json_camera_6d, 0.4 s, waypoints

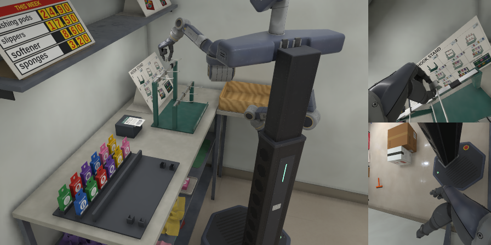R 527 108 1724, 86 25 44, -21 97 -15, 96, tips 15 -12 123, 21 106 124, 4 106 125, -13 107 122, -28 104 102. L -106 -379 1818, 2 87 49, 95 13 -27, 6, tips 16 -31 124, 16 -59 126, 7 -45 62, -10 -43 56, -22 -41 51. Base. Camera 944, 1 -86 -51
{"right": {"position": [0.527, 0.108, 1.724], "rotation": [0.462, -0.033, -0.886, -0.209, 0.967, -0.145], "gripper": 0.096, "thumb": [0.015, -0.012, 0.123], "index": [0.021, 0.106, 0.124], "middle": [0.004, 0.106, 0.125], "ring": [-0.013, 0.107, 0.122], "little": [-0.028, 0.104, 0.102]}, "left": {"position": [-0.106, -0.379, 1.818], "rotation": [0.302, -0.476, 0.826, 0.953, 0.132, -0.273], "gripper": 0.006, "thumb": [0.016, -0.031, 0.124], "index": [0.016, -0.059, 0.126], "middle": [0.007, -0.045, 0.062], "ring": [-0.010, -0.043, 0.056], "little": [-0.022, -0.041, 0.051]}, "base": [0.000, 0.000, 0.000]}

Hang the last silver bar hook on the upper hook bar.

{"right": {"position": [0.527, 0.108, 1.723], "rotation": [0.462, -0.034, -0.886, -0.208, 0.967, -0.145], "gripper": 0.096, "thumb": [0.015, -0.012, 0.123], "index": [0.021, 0.106, 0.124], "middle": [0.004, 0.106, 0.125], "ring": [-0.013, 0.107, 0.122], "little": [-0.028, 0.104, 0.102]}, "left": {"position": [-0.081, -0.389, 1.859], "rotation": [0.296, -0.487, 0.822, 0.955, 0.133, -0.265], "gripper": 0.000, "thumb": [0.017, -0.051, 0.117], "index": [0.019, -0.038, 0.117], "middle": [0.007, -0.045, 0.063], "ring": [-0.010, -0.043, 0.056], "little": [-0.021, -0.041, 0.052]}, "base": [0.000, 0.000, 0.000]}
